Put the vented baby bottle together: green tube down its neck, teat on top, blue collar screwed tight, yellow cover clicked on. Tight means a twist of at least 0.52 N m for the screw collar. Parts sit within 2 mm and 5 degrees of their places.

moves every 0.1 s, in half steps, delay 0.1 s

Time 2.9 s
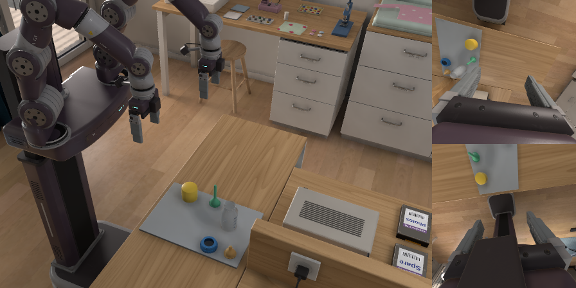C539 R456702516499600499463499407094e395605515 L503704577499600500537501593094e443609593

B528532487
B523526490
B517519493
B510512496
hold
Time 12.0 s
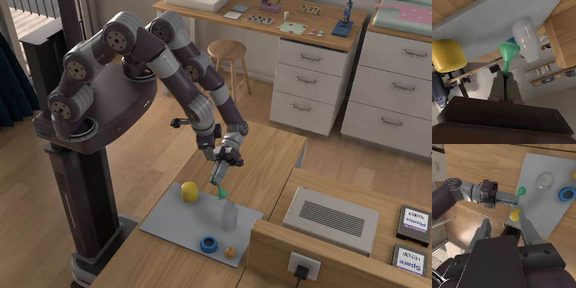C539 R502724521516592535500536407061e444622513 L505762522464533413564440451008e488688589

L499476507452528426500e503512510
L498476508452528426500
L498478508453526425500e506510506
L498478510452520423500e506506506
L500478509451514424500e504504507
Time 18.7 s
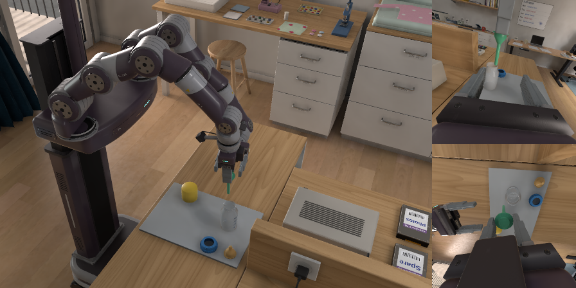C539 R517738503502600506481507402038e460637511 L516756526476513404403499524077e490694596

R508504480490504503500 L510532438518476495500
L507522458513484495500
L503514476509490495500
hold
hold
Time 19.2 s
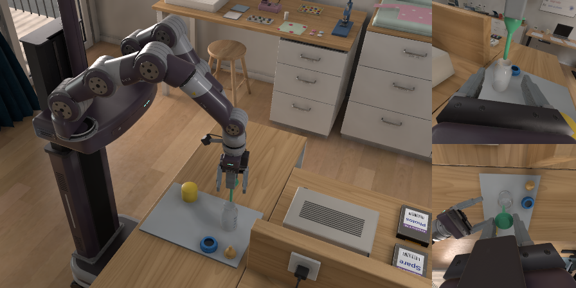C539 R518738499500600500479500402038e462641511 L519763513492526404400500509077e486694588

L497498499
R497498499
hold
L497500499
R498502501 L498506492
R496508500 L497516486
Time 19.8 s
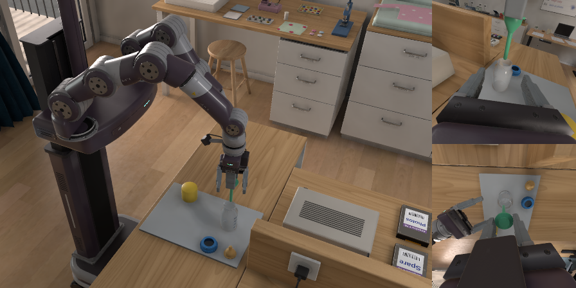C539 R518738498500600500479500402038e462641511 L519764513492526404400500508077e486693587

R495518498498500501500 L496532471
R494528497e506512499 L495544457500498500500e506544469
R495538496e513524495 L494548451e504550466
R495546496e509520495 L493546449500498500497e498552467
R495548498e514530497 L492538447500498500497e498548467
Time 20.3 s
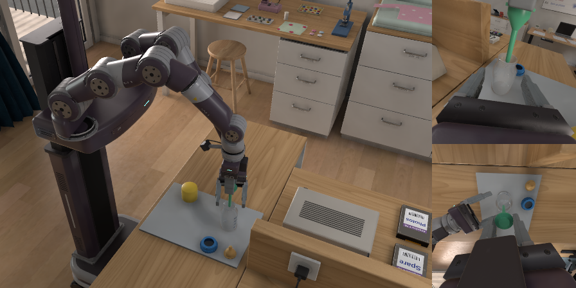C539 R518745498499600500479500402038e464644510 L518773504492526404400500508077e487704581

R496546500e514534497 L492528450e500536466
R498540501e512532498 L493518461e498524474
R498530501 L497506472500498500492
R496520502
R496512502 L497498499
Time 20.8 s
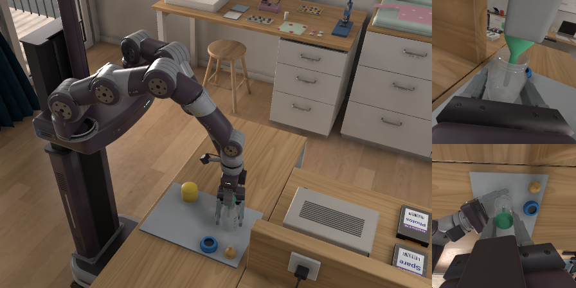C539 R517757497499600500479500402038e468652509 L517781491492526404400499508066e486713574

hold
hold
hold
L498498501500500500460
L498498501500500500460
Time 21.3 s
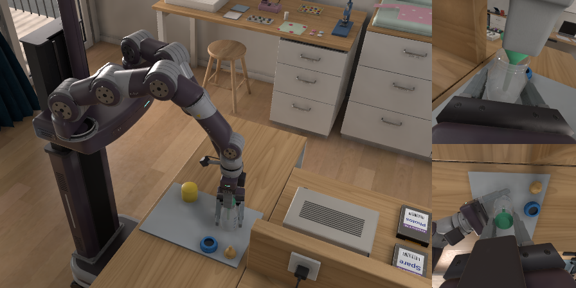C539 R517759497499600500479500402038e468653509 L517781491493526404400499507066e486713574

L498498501500500500460
L498498501500500500490
L498498501500500500490
L498498501500500500490
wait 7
L499498503
hold
hold
L498498501
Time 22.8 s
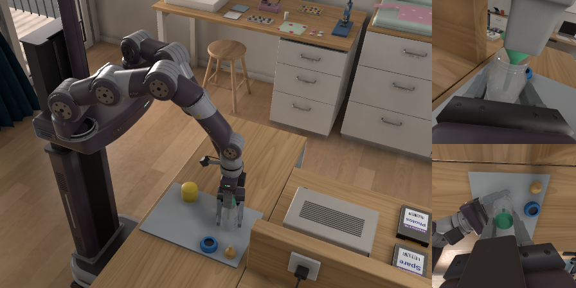C539 R517759497499600500479500402038e468653509 L517781491493526404400499507060e486713574

R499500503
R502504504
R504508503
R503510501
R500510500
R498510501
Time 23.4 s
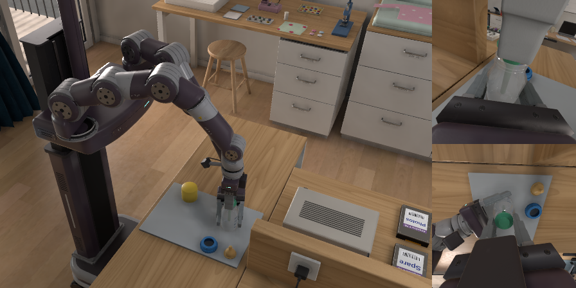C539 R518761498499600500479500402038e469655509 L517781491493526404400499507060e486713574

R498510501
hold
R498500501
hold
hold
R498498501499500498510
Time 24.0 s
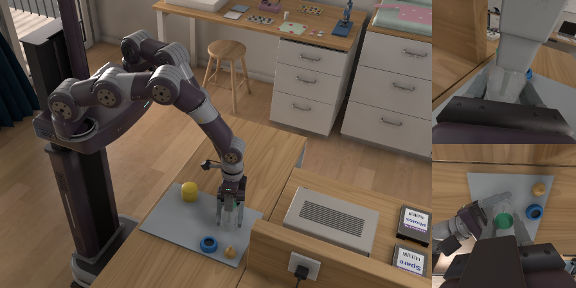C539 R518763498499600500479500402038e470657509 L517781491493526404400499507060e486713574

R498498501499502498508
hold
hold
R498498501500498500508
hold
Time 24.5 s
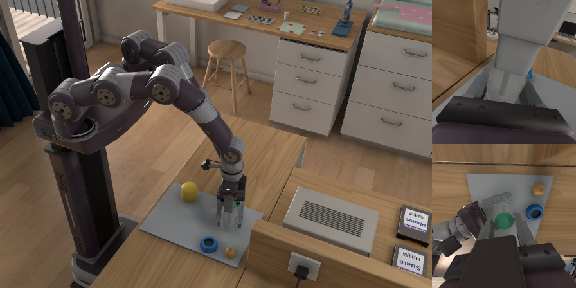C539 R518763498500600499478499402047e470657509 L517781491493526404400499507060e486713574

hold
hold
R498492501
R498480501
R497462495500502500500
R498442483500504500500
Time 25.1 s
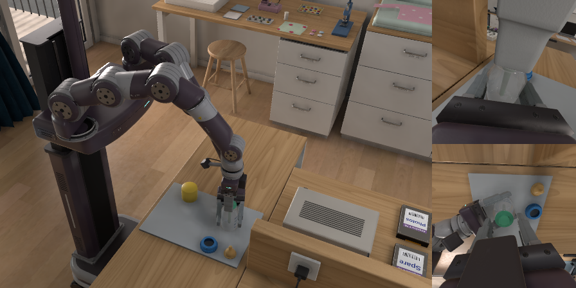C539 R518761498500600499478499402054e469655509 L517781491493526404400499507060e486713574

R499454460500510500500
R497498427501516502500
R498540408501520502500
R499564410500520500500
R499572426499518498500
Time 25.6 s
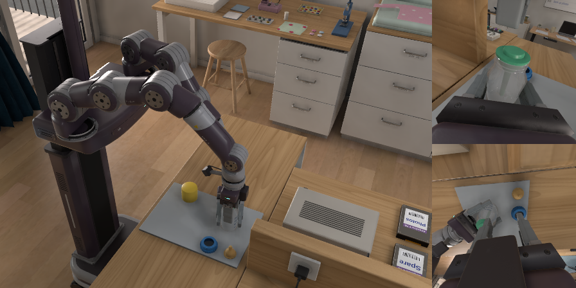C539 R518760480499600500466500406054e467656501 L517781491493526404400499507060e486713574

R498570445497514499500
R497558465497508499500
R498542483
R500522496
R498508501
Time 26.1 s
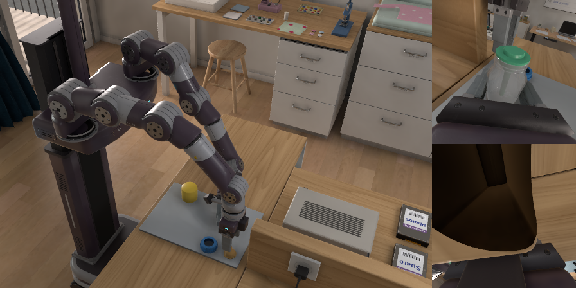C539 R518775469499600500457500409054e468675492 L517781491493526404400499507060e486713574

R498500501
hold
L498498501
hold
hold
R499498503
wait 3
R499508503
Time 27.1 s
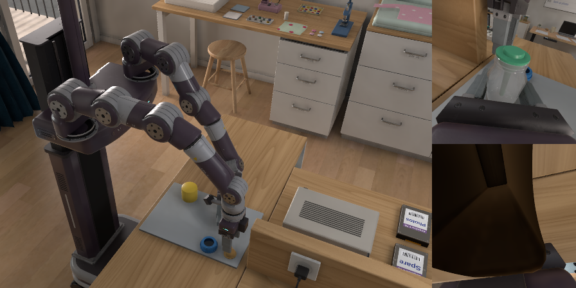C539 R518776469500600500458499409054e468676492 L517781491493526404400499507060e486713574

R498522501
R496538502
R496550502501500497496
R496544502
R498528501
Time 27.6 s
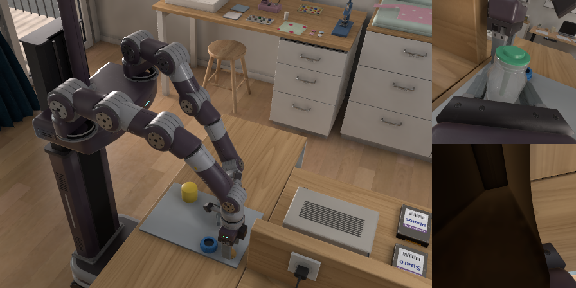C539 R518786469500600500458500409050e468684492 L517781491493526404400499507060e486713574

R498512501
hold
hold
R498498501500502500489
hold
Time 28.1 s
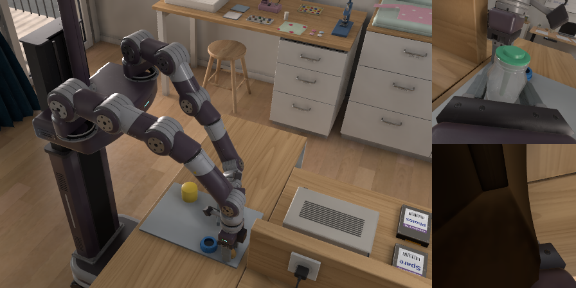C539 R518788469501600500457500410039e468688492 L517781491493526404400499507060e486713574

hold
R499496503500498500461
hold
R496498502
hold
hold
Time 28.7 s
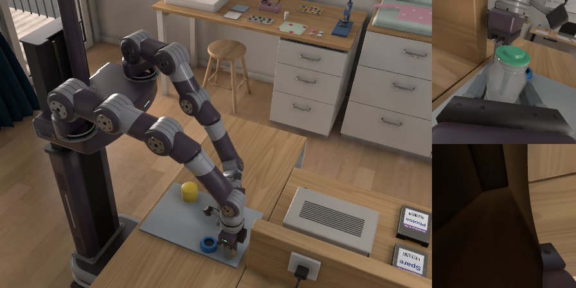C539 R518788469500600500458500409029e468688492 L517781491493526404400499507060e486713574

hold
R499486503
R499470503
R498446508
R497424520500498500500
R498410539501492502500
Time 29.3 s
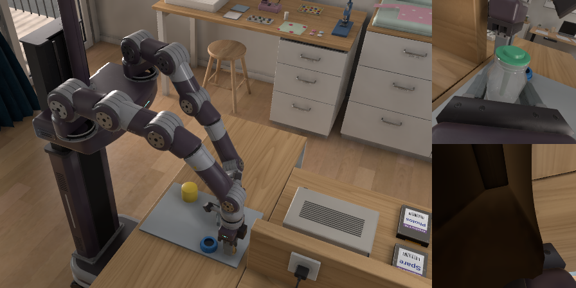C539 R518782469501600500458500409029e468681492 L517781491493526404400499507060e486713574

R498406560499488503500
R498414578499484503500
R500426589501482502500
R499448587503482501500
R498470578503484501500
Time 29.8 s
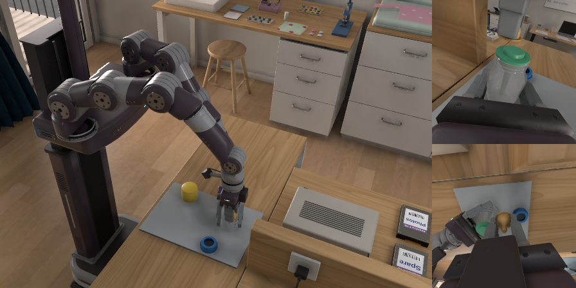C539 R518759486501600499469499405029e468656503 L517781491493526404400499508060e486713574

R498496551501490502500
R499512523501494502500
R499512507
hold
hold
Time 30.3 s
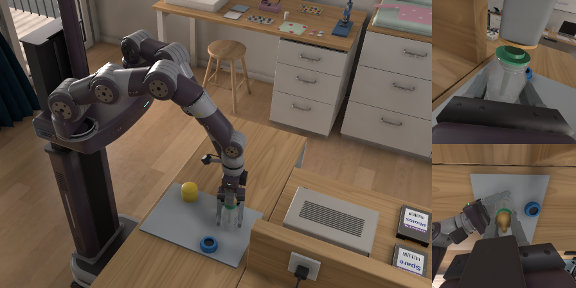C539 R518758498500600500477500403029e468653509 L517781491493526404400499507060e486713574

hold
R498502501
R498506501
R498508501
R498510501
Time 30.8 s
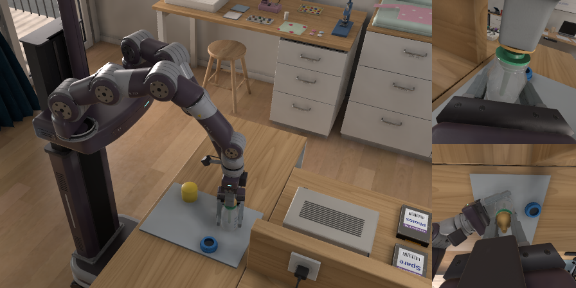C539 R518759498500600500477500403029e468654509 L517781491493526404400499507060e486713574

R498512501
R498512501
hold
hold
hold
R497498499500500500510
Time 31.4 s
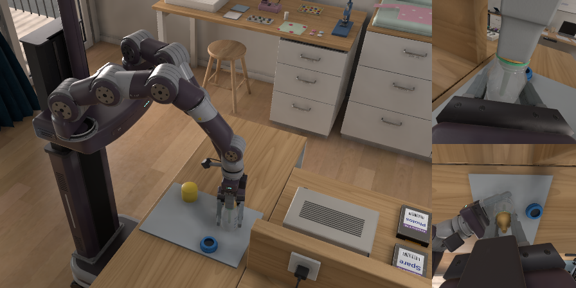C539 R518762498500600500477500403029e469656509 L517781491493526404400499507060e486713574

R498498501500500500508
R498496501
R498496501
R498498501499500498509
R498496501
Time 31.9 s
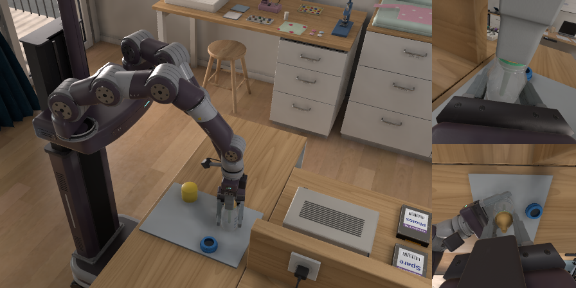C539 R518761498500600500477500403037e469656509 L517781491493526404400499507060e486713574

R498492501
R498486501
R498474501
R495450498500496500500
R492432493500488500509
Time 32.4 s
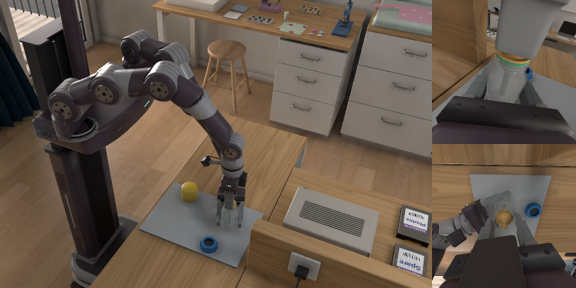C539 R518758498501600500477500403046e468653509 L517781491493526404400499507060e486713574

R479448477498464501500
R466480462498440501513
R459526454501426502500
R458564450498418501508
R456582451498420501500
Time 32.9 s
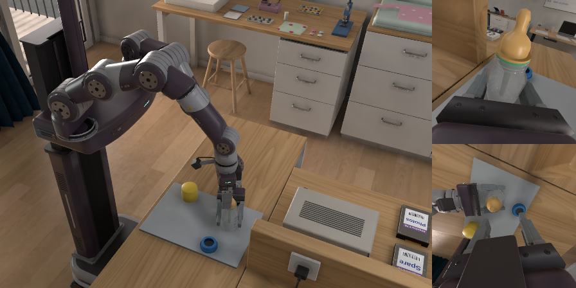C539 R512751490500600500519500402063e463646505 L517781491493526404400499507060e486713574

R460584455498426501505
R465578460497436499500
R470566469499446498500
R480546479499464498500
R490528490497482499500
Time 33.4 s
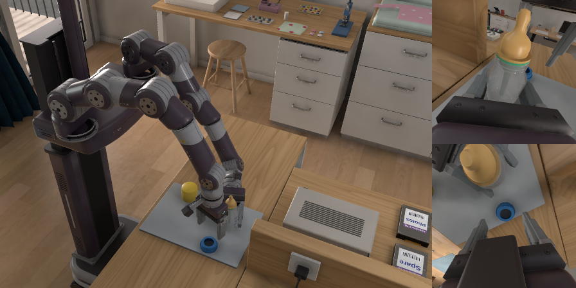C539 R502773478500600501576501435076e464659495 L517781491493526404400499507060e486713574

R495512498497492499500
hold
hold
R498508501
R498522501
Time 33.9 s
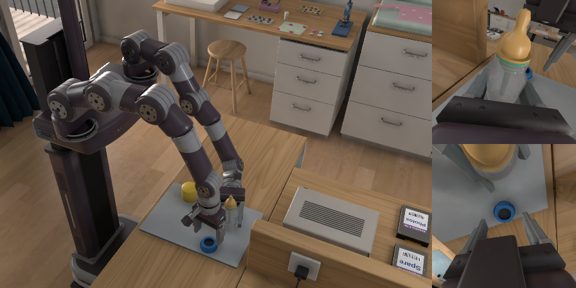C539 R501777476500600500582500442076e465662493 L517781491493526404400499507060e486713574

R500538500
R500548500500500500496
R500542500
R500526500
R499510503
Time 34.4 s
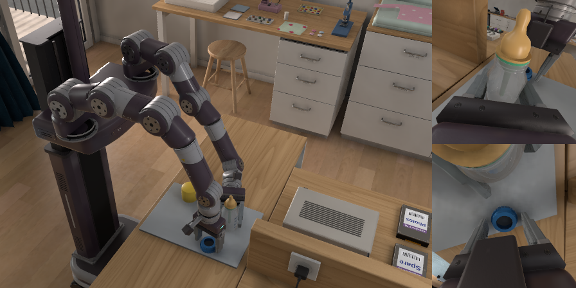C539 R501788476500600500582500442072e466672493 L517781491493526404400499507060e486713574

R499502503
hold
R498498501500500500494
hold
hold
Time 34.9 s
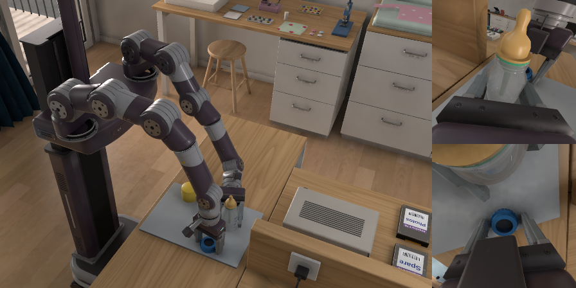C539 R501789476500600500582500442068e467673493 L517781491493526404400499507060e486713574

hold
R498498501500500500460
R498498501500500500460
R498498501500500500490
R499498503500500500490
R499498503500500500490
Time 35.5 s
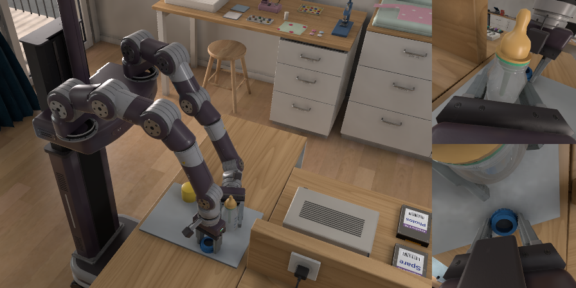C539 R501789476500600500582500442056e467673492 L517781491493526404400499507060e486713574

hold
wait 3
R498484501
R498468501
R502446504500496500500
R504424507500488500500
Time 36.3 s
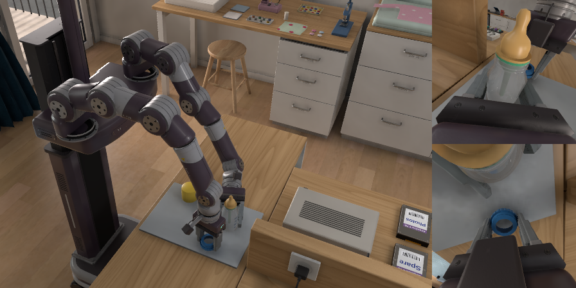C539 R501785476500600500582500442056e466670493 L517781491493526404400499507060e486713574

R511404517500472500500
R520396528501454502500
R530404539501434502500
R536416546501418502500
R538434550500414500500
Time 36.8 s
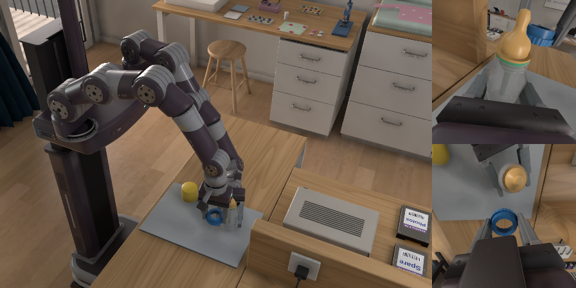C539 R507760483500600500598500482056e463651499 L517781491493526404400499507060e486713574

R540450549500416500500
R535464545500424500500
R531476540500432500500
R524496532500444500500
R518516525502456499500
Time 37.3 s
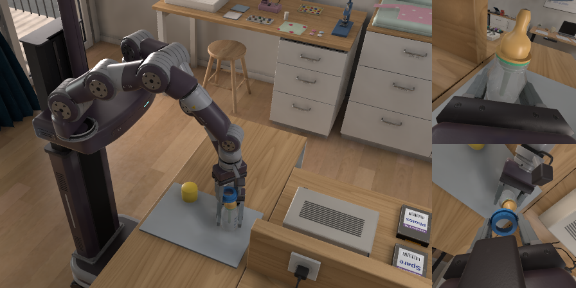C539 R517749495499600500585501553056e464647508 L517781491493526404400499507060e486713574

R509534513502476499500
R503544505
R498540501499500498500
R498528501
R498514501
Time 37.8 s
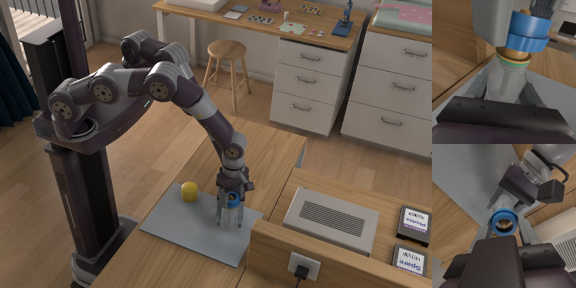C539 R519759497500600500576500565056e468654509 L517781491493526404400499507060e486713574

hold
hold
hold
R495500503
R495502503
R496504502
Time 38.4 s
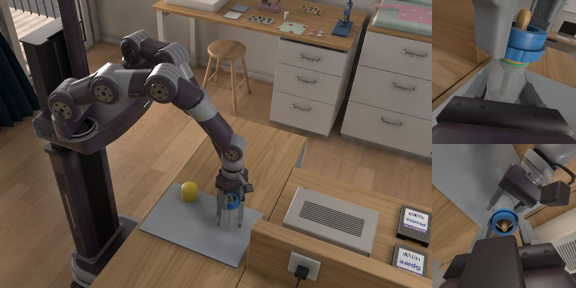C539 R518761497500600500576500565056e468656509 L517781491493526404400499507060e486713574

R496504502
R498504501
R498506501
R498506501
R498506501
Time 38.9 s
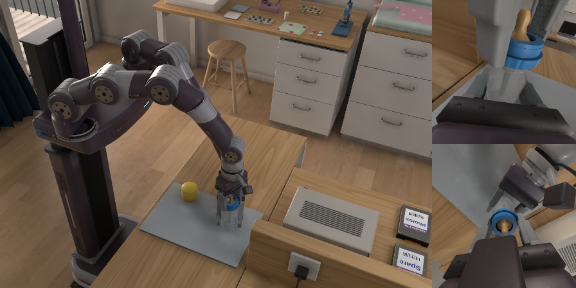C539 R518763498500600500576500565056e469657509 L517781491493526404400499507060e486713574

hold
hold
hold
R498502501
R498506501500504500500
R498504501500526500500
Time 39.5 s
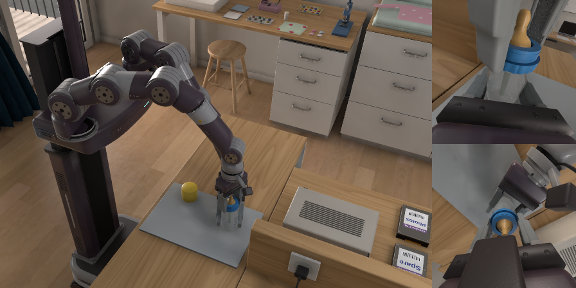C539 R518764498500600500576500565056e469658509 L517781491493526404400499507060e486713574

R498500501500554500500
R498496501500580500500
R498498501500596500500
R498498501500604500500
R498498501500606500500
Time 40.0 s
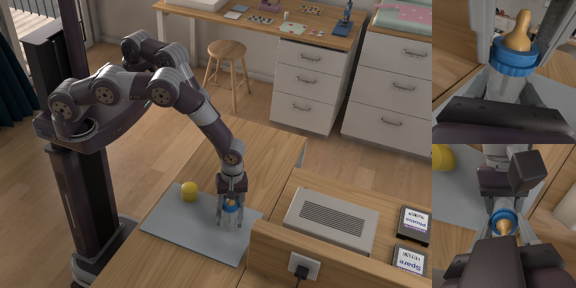C539 R518765498500600500600500502056e469659509 L517781491493526404400499508060e486713574

R498498501500604500500
R498498501500604500500
R498498501500604500500
R498498501502606499500
R498498501502606499500
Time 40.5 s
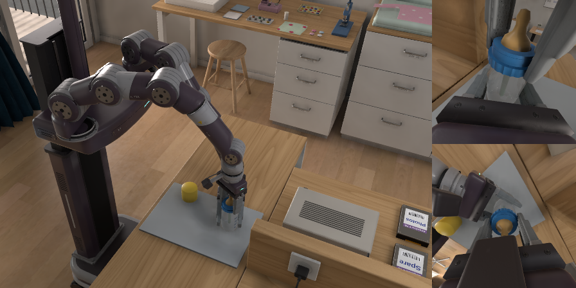C539 R518765498500600500555500416056e469659509 L517781491493526404400499508060e486713574

R498498501502606499500
R498498501500604500500
R498498501503604501500
R498498501502606499500
R498498501502604499500
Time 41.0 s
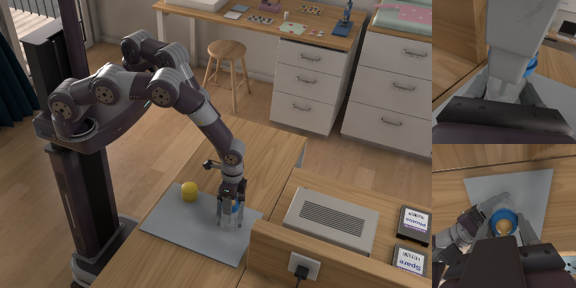C539 R518765497500600500457500410056e469659509 L517781491493526404400499508060e486713574

R498498501502604499500
R498498501502606499500
R498498501502604499500
R498498501502604499500
R498498501500606500500
